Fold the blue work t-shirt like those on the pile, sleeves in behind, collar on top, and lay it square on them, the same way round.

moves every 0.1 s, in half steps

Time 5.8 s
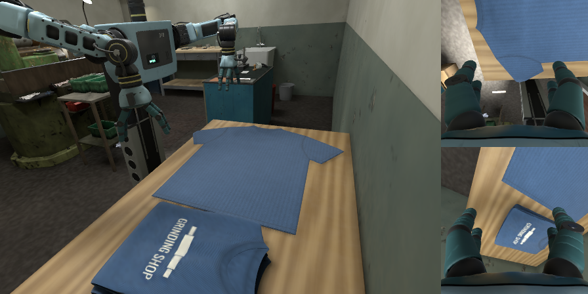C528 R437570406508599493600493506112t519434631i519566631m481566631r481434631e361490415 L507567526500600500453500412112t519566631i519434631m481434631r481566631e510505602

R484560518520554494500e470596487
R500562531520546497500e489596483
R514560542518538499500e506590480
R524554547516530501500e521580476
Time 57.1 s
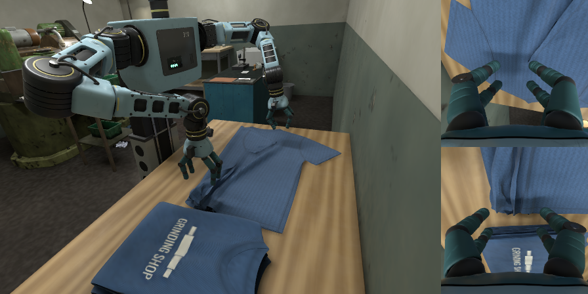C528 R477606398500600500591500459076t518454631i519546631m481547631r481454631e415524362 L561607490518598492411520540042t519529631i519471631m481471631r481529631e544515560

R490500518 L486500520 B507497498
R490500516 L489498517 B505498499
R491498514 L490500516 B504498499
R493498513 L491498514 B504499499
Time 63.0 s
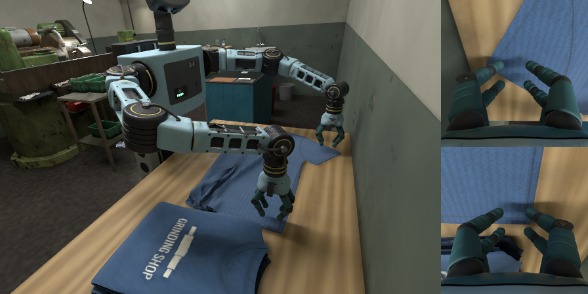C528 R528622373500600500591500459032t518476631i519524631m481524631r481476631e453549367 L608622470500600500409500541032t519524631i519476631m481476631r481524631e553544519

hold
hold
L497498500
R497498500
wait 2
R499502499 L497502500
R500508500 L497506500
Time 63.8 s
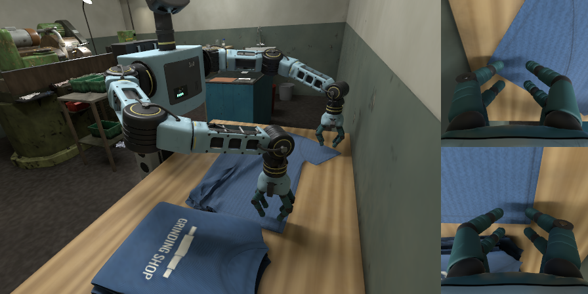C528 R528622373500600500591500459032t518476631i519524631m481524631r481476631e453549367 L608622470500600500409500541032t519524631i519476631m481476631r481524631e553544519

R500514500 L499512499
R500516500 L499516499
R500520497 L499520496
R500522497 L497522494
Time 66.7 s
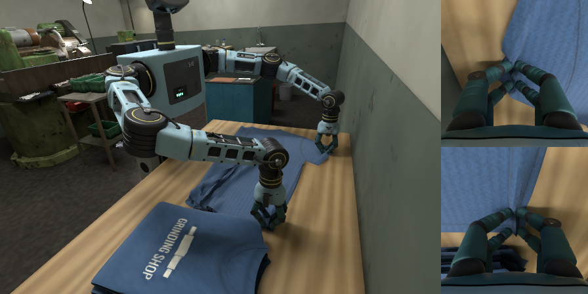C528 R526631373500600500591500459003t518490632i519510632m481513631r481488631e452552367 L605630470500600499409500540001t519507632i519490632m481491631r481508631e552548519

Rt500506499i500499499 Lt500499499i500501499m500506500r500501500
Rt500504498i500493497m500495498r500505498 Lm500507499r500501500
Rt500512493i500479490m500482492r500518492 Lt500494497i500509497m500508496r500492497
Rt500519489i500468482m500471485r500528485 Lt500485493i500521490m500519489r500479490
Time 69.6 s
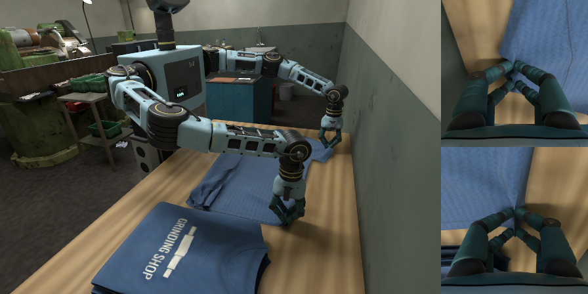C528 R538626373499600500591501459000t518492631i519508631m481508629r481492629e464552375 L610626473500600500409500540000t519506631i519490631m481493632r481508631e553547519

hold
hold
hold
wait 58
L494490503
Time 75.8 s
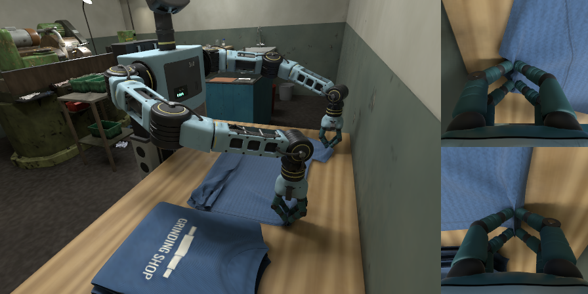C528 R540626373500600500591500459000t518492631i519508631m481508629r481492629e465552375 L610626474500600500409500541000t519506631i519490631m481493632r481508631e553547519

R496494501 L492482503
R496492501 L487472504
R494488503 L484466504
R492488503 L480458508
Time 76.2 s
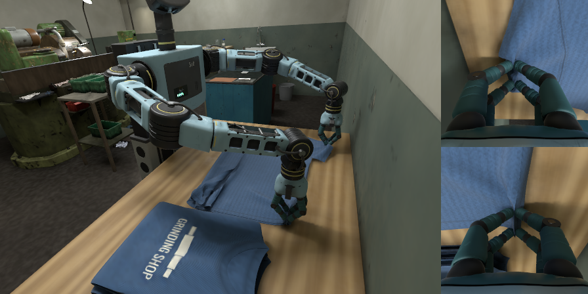C528 R539625373500600500591500459000t518492631i519508631m481508629r481492629e464552375 L609622475500600500409500541000t519506631i519490631m481493632r481508631e553544522

R490486504 L476452510
R487486504 L467448513
R486484506e497498494 L460444514e498460544
R483484506e490488490 L453444518
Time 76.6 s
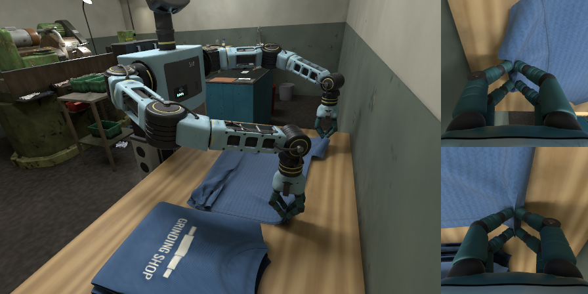C528 R538622374500600500591500459000t518492631i519508631m481508629r481492629e463551373 L604614476501600500409501541000t519506631i519490631m481493632r481508631e553539530

R482484507 L445444521
R479486507 L438446525
R477486508 L431448527
R473488510 L425452530
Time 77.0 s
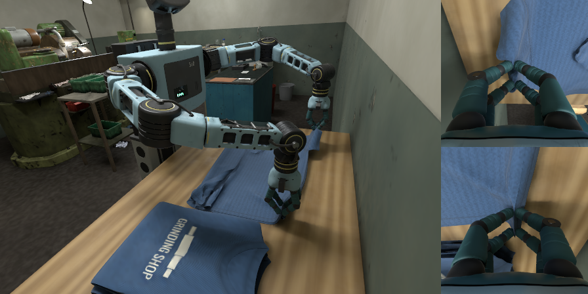C528 R535620375500600500591500459000t518492631i519508631m481508629r481493629e460549371 L595605480501600500409501541000t519506631i519490631m481493632r481508631e552533541

R472488511 L421458531
R472490511 L418464534e480484559
R472490511 L416470532e479486555
R472492508 L416476532
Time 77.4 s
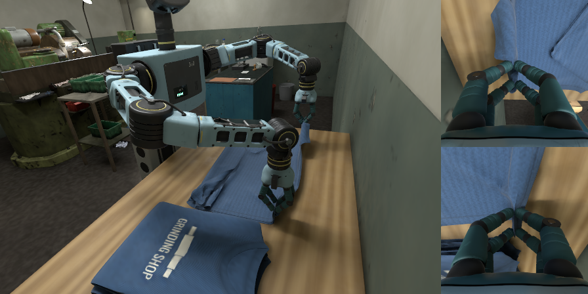C528 R531619376500600500591500459000t518492631i519508631m481508629r481493629e456548368 L582600485501600500409501541000t519506631i519490631m481493632r481508631e548530552

R473494510 L418482531
R475498508 L421488531
R476498510 L425494530
R476500507 L433498527
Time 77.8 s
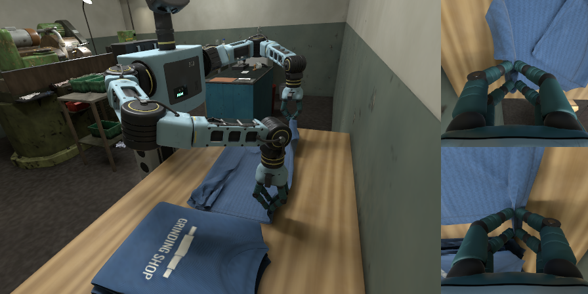C528 R527618378500600500591500459000t518492631i519508631m481508629r481493629e453547366 L570598490501600500409501541000t519506631i519490631m481493632r481508631e544530561

R479500507 L441502522
R483500506 L450504518
R486500506 L459504515
R490500504 L473502510
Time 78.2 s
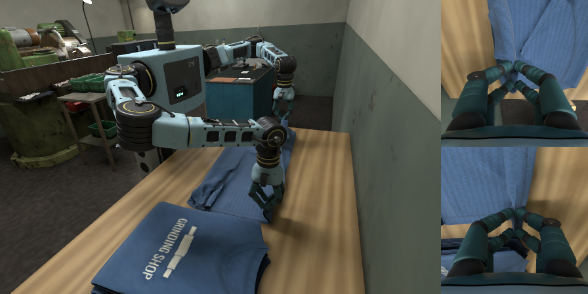C528 R524619379500600500591500459000t518492631i519508631m481508629r481493629e451547365 L562599493501600500409501540000t519506631i519490631m481493632r481508631e541532566

hold
hold
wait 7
R499500499
R497500494 L499498496 B499501501
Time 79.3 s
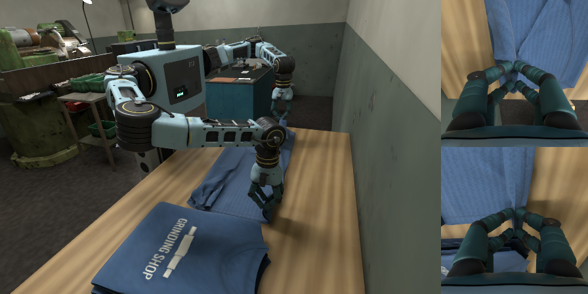C528 R524619379500600500591500459000t518492631i519508631m481508629r481493629e450547365 L561599493500600500409500540000t519506631i519490631m481493632r481508631e540532566

R497500492 L497498492 B498503501
R496498487 L497498486500502500500 B497504502
R494498483500502500500 L499500482 B496506502
R493498476 L500500475 B495507503
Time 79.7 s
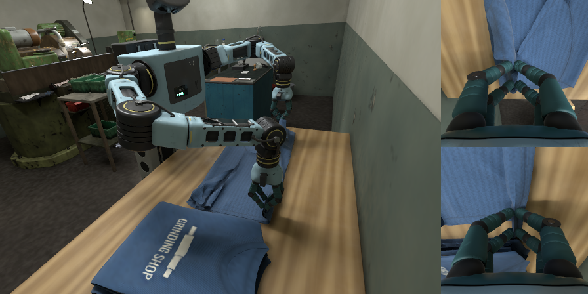C528 R524619379500600500591500459000t518492631i519508631m481508629r481493629e450547367 L561599494500600500409500541000t519506631i519490631m481493632r481508631e541532567

R492498472 L500500469500502500500 B494508503
R492498469500502500500 L501498465 B494509504
R492498463 L500498460 B493510504
R490500459 L502498456499502499500e521484453 B492511505
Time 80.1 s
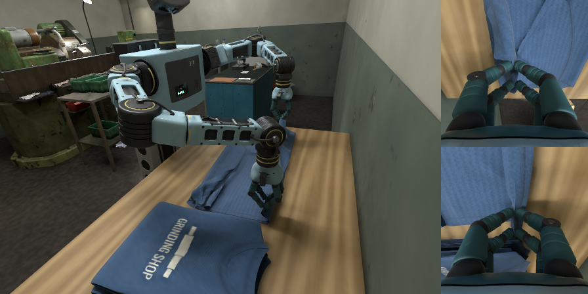C528 R524619380500600500591500459000t518492631i519508631m481508629r481493629e450547371 L561599494500600500408500540000t519506631i519490631m481493632r481508631e543531567

R490500456499502499500 L500498452 B491512505
R490498453499504499500 L499498450499504499500 B491512505
R490498450 L500498449 B490513505
R489498449500504500500e497494497 L500498446500504500500 B490513506
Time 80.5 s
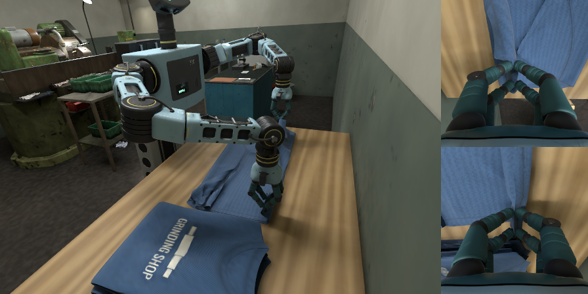C528 R524619380500600500591500459000t518492631i519508631m481508629r481493629e449548377 L561599495500600500409500540000t519506631i519490631m481493632r481508631e545528568

R489498449 L502498445 B490514506
R489498449 L502500445 B490514506
R490498448499504499500 L502500445499504499500 B490513506
R489498449 L500498446 B491513506
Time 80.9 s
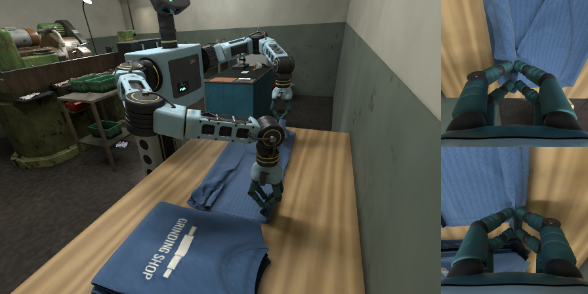C528 R524619380500600500591500459000t518492631i519508631m481508629r481493629e449547384 L561599495500600501408500540000t519506631i519490631m481493632r481508631e546527568

R489500449 L499498445 B491513505
R489500452499502501500 L500498446500502500500 B491512505
R492498455499504501500 L502500451499502501500 B491511505
R490498459 L500498455499504499500 B492511505
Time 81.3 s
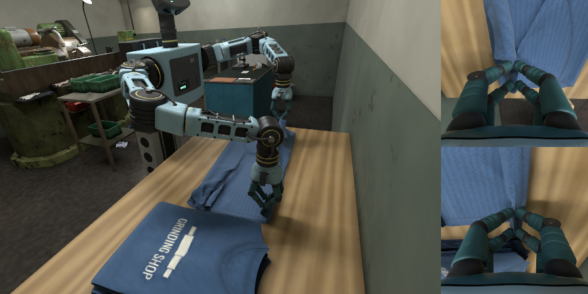C528 R524619380500600500591500459000t518492631i519508631m481508629r481493629e450547390 L561599494500600501408500540000t519506631i519490631m481493632r481508631e546527568

R492498463 L500500460 B493510504
R493498467 L500498463 B494509503
R493500470500502500500 L501498467 B495507503
R493500473 L500498472500502500500 B495506503
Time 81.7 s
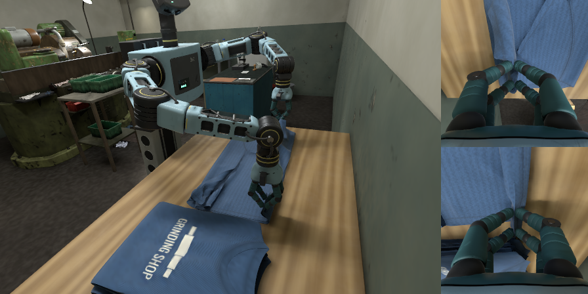C528 R524619380500600500591500459000t518492631i519508631m481508629r481493629e451547395 L561599494500600500409500540000t519506631i519490631m481493632r481508631e546527567

R493500479 L499498479 B496505502
R494498486 L497498483 B497504501
R497498492
hold
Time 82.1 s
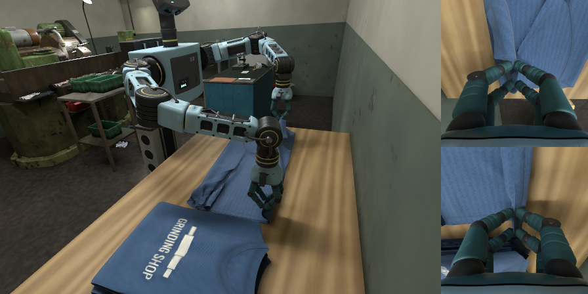C528 R524619379500600500591500459000t518492631i519508631m481508629r481493629e451548397 L561599494500600501409500541000t519506631i519490631m481493632r481508631e546528567

hold
hold
hold
hold
hold
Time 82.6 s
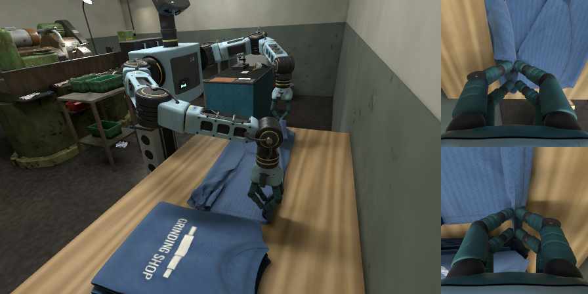C528 R524619379500600500591500459000t518492631i519508631m481508629r481493629e451548397 L561599493500600500409500541000t519506631i519490631m481493632r481508631e546528567

hold
R494500503 L489502506
R492500506499500499500 L476504510
R487500507499500496500 L462508515
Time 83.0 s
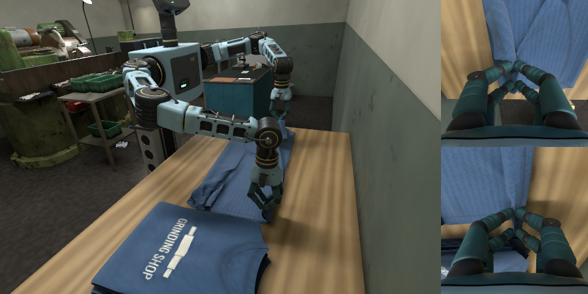C528 R523619379500600499591500459000t518492631i519508631m481508629r481493629e450548397 L559599494500600500409500541000t519506631i519490631m481493632r481508631e546528567

R483502508 L452510520
R480504508497500494500 L442516524
R477506508497500494500 L438522525
R476508510497500494500 L433528527
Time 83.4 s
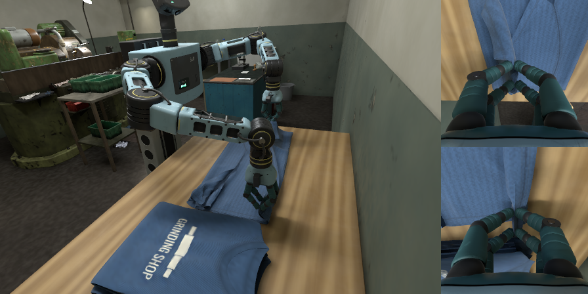C528 R520620380503600498591496459000t518492631i519508631m481508629r481493629e446548395 L550602497501600500409501541000t519506631i519490631m481493632r481508631e545528571

R476510510499500493500 L433534530
R477510511499500493500 L433540530
R479512510499500493500 L436546527
R479514510497500494500 L442550524e501514501
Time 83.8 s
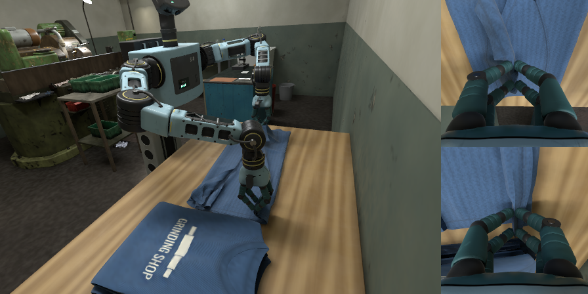C528 R517622381507600497591493459000t518492631i519508631m481508629r481493629e440548393 L540609501501600500409500541000t519506631i519490631m481493632r481508631e545530574

R482514510497500494500 L448552521
R483514508496500493500 L455554520
R486514506497500492500 L460552517
R489512506 L469548514
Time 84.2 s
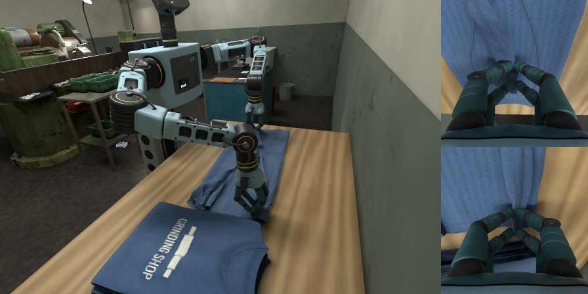C528 R515624382510599495591489459000t518492631i519508631m481508629r481493629e436548392 L534616504500600501409500541000t519506631i519490631m481493632r481508631e546533574

R492512503499500496500 L477544511
R493510504499500496500 L483538508
R496508504 L489530506
L492518506
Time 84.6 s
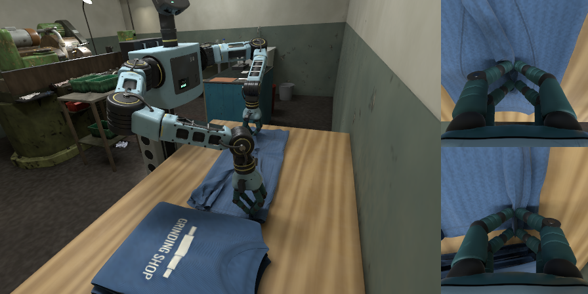C528 R514626382513599494590486459000t518492631i519508631m481508629r481493629e434549392 L530623505500600501409500541000t519506631i519490631m481493632r481508631e546536573

R499502501499500499500 L496508504
hold
R499498501
hold
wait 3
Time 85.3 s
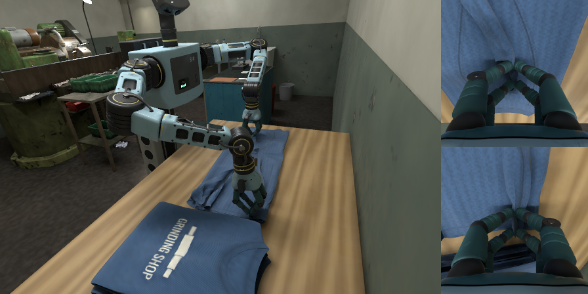C528 R514627382513599494590486460000t518492631i519508631m481508629r481493629e434549392 L530624505500600500409500541000t519506631i519490631m481493632r481508631e546537573

L500500503
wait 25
R499498504501500504500t500521488r500525484 L500500500501500501500t500477486m500531478
R499496504504500507500t500512493i500479488m500484491r500516491 L500500500501500504500t500487492i500522488m500520487r500479487
R501496504504500510500t500493499i500503498m500505500r500495500 L500502500503500506500t500508498i500499497m500497497r500502497
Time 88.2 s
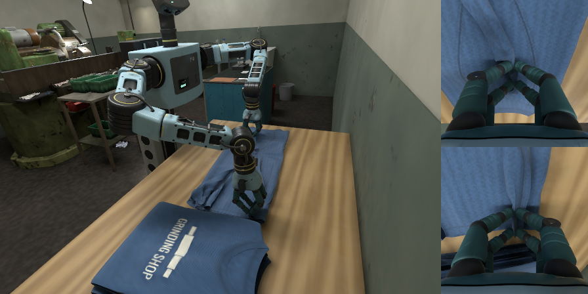C528 R514626383511599495591488459000t518492631i519508631m481508629r481493629e434549392 L530624505499600501409499541000t519506631i519490631m481492631r481508631e546537572

R503496503506500511500t500480500i500520500m500520502r500479502 L501502501503500508500t500519500i500482500m500480500r500520500
R503498503504500513500t500477501i500524501m500523502r500476502 L503502500503500508500t500522500i500477500m500476500r500524500
R503498503504500513500r500479502 L503502500503500508500t500520501r500522501
R501498504504500513500t500493500i500510500m500509500r500490500 L501502499503500506500t500509500i500490500m500490500r500510500
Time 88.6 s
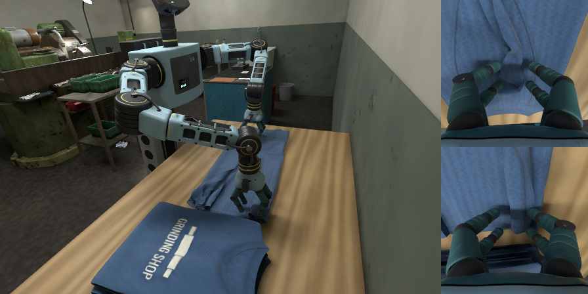C528 R514626383505600498591495459040t518471631i519527631m481527631r481473631e438550393 L531625505495600503409494541039t519527631i519473631m481473631r481527631e546537572

R500498503504500513500t500499500r500497500 L501500499503500506500i500497500
R500498503507500513500t500501500 L501500499503500506500
R500498503507500513500 L501500499504500507500
R501498501504500513500 L500502500503500508500
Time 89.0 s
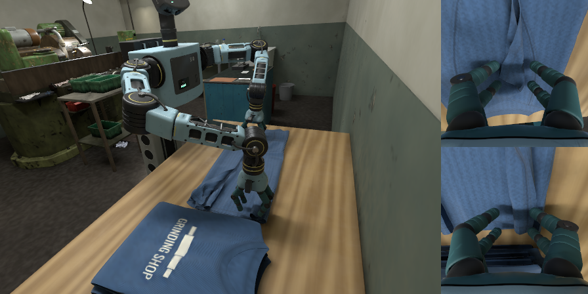C528 R514626383497600502591504459044t518470631i519530631m481530631r481469631e443550394 L531625504491599505409490540045t519530631i519470631m481470631r481530631e546538571

R503498503504500513500 L500502500503500508500
R503498503504500513500 L501502501501500507500
R501498504506500511500 L503502500503500506500
R500498503506500511500 L503502500503500506500
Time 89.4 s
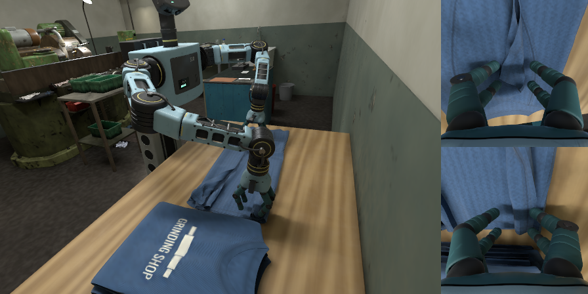C528 R515626383490599505591511459044t518470631i519530631m481530631r481469631e447551396 L532625504487599506410485540045t519530631i519470631m481470631r481530631e546539570

R500498503504500513500 L501502499503500506500
R501498501504500513500 L500502500504500507500
R503496503504500513500 L500502500504500507500
L500500500
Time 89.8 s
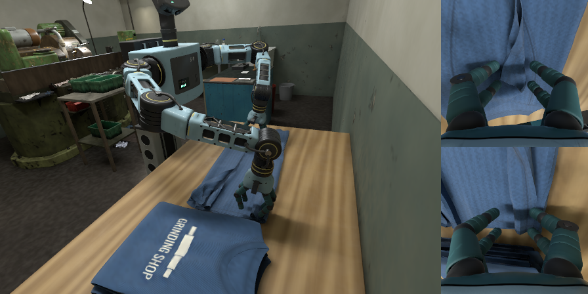C528 R515626383483598507590519460044t518470631i519530631m481530631r481469631e452551398 L532626504483598509410481540045t519530631i519470631m481470631r481530631e546540569

R500498503 L500500500500500503500
hold
hold
hold
hold
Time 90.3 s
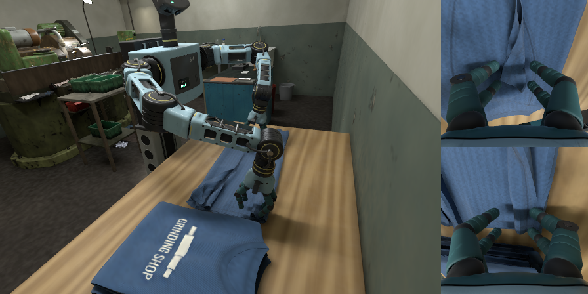C528 R515626383482598508589520460044t518470631i519530631m481530631r481469631e454551399 L532626504482598509410480540045t519530631i519470631m481470631r481530631e546540569

R494498503501500501500 L493500504
R492498506 L489502506
R489498506 L483502508
R487498507 L482502510
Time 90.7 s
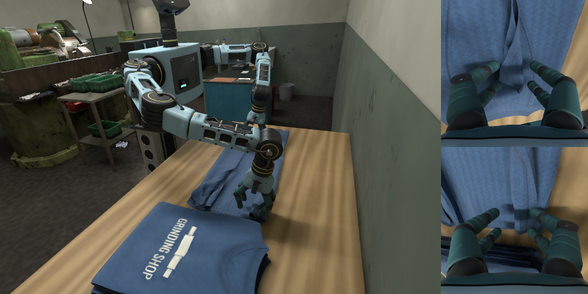C528 R514626384481598508589520460044t518470631i519530631m481530631r481469631e453551399 L530626505482598508410480540045t519530631i519470631m481470631r481530631e546540569

R487498507 L477500511
R487498507 L477500511
R487498507 L476500513
R489498506 L475500514
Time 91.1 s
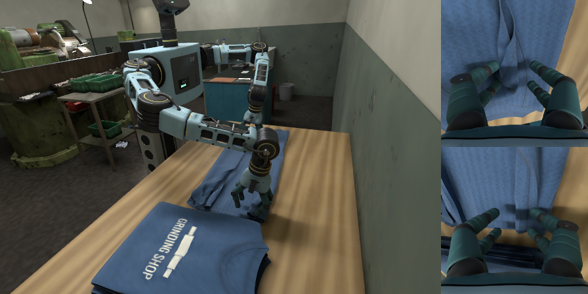C528 R513626385481598508589520460044t518470631i519530631m481530631r481469631e451551398 L527626506482598508410480540045t519530631i519470631m481470631r481530631e546540570

R489498506 L472498514e501492501
R489498506 L470498515
R487498507e493492496 L469498514
R487500507 L469500514
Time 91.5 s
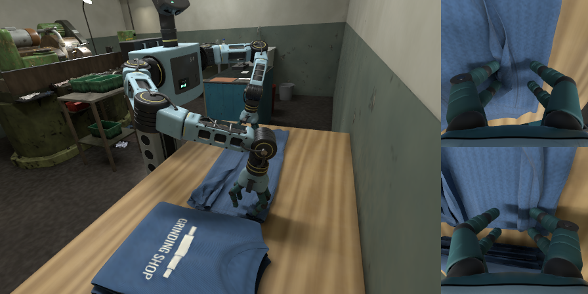C528 R511626385481598508589520460044t518470631i519530631m481530631r481469631e449551397 L522626508482598508410480540045t519530631i519470631m481470631r481530631e546539571

R487498507 L467500515
R489498506 L466500517
R489498506 L463498517
R489498506 L462498518
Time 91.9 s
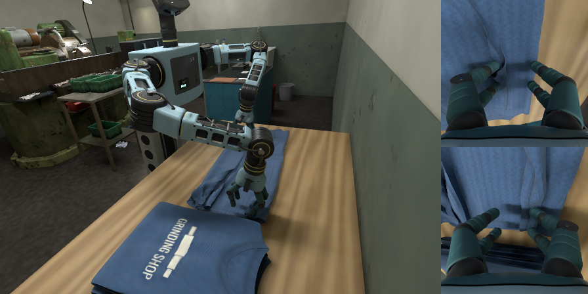C528 R509626386481598508589520460044t518470631i519530631m481530631r481469631e447550396 L517626511482598508410481540045t519530631i519470631m481470631r481530631e546539572

R490498507 L462500518
R490498507 L462500518
L472500514
hold
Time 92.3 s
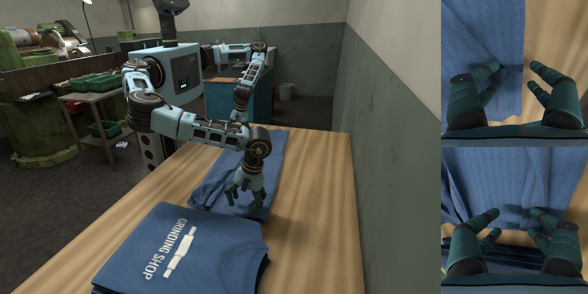C528 R508626387481598508589520460044t518470631i519530631m481530631r481469631e446550395 L512626513482598508410480540045t519530631i519470631m481470631r481530631e546539573

L493500504
L497500503
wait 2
R489498506 L496492504
R479500510 L494484503
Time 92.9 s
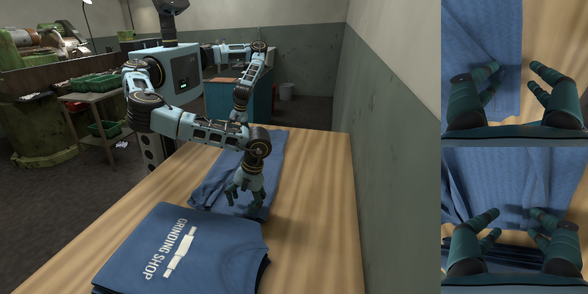C528 R508626387481598508589521460044t518470631i519530631m481530631r481469631e445550395 L511626513482598508410480540045t519530631i519469631m481470631r481530631e546539573

R472500514 L493478504
R469500514 L493478504
R469498514 L494478503
R472498514 L497478503
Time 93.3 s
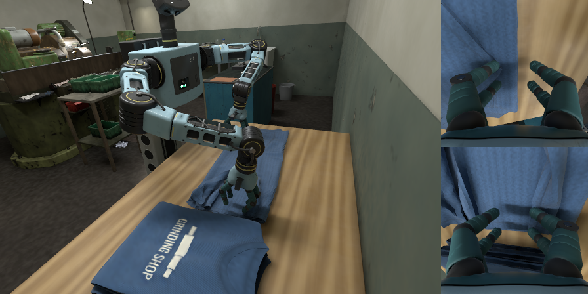C528 R504626389481598508589520460044t518470631i519530631m481530631r481469631e441549393 L510623514482598508410480540045t519530631i519469631m481470631r481530631e546538574

R472498514500500500500 L499478501
R472498514 L501478501
R472498514 L507480501499500499500
R473498513 L513480501
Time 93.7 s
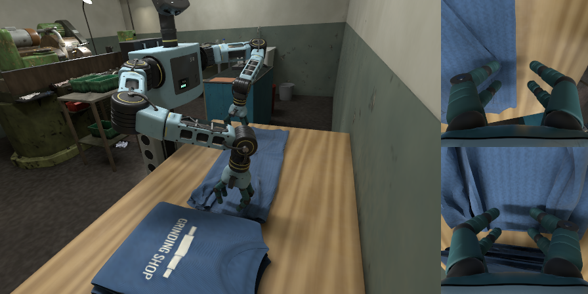C528 R499626391482598508589520460044t518470631i519530631m481530631r481469631e436549392 L511619514482598508410480540045t519530631i519469631m481470631r481530631e545536575

R475500514 L521480499499500496500
R475498514 L527478499
R475496514 L533480499499500496500
R476492513 L537480500
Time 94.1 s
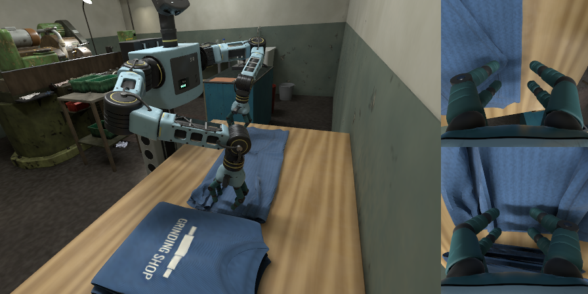C528 R495626393482598508589520460044t518470631i519530631m481530631r481469631e432548392 L515616513484598508410482540045t519530631i519469631m481470631r481530631e545535577

R476484513 L540482500499500496500
R479476513 L540484500499500496500
R479470513500500500500 L540486500497500494500e496486507
R479470513499500499500 L540486500497500494500
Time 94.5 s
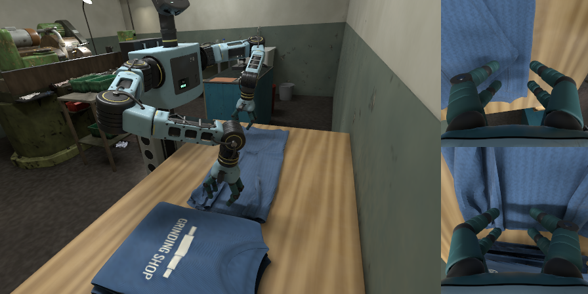C528 R491623394482598508589520460044t518470631i519530631m481530631r481469631e428547391 L521614513486599507410484540045t519530631i519469631m481470631r481530631e544533580

R479470513497500494500 L540486500497500492500
R480470514497500492500 L540488503497500492500
R480472514496500490500 L542488503497500492500
R482472516494500489500 L544490504496500490500
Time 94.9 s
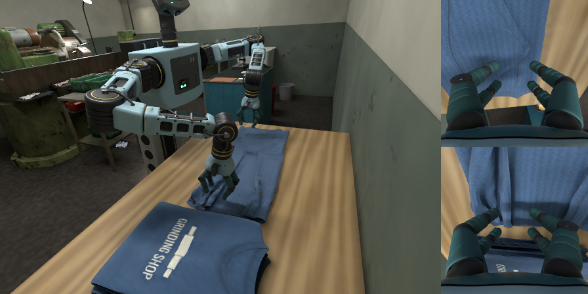C528 R488618396486599506590515459044t518470631i519530631m481530631r481469631e422545391 L528612513490599505409489540045t519530631i519469631m481470631r481530631e544531582

R483472517494500489500 L547490504496500490500
R483472517496500487500 L547490504496500490500
R486472517496500487500 L549492504496500490500
R486472517496500487500 L549492504496500490500
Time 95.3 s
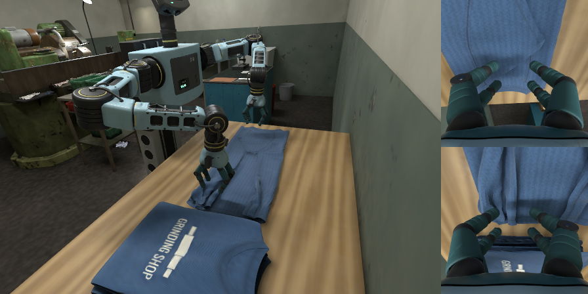C528 R486614398492600503591509459044t518470631i519530631m481530631r481469631e415544391 L535610513494600503409494541045t519530631i519469631m481470631r481530631e543531584

R487472518494500489500 L552494504496500490500
R487474518496500490500 L551494506497500492500
R491480514 L538496504497500494500
R494488508499500496500
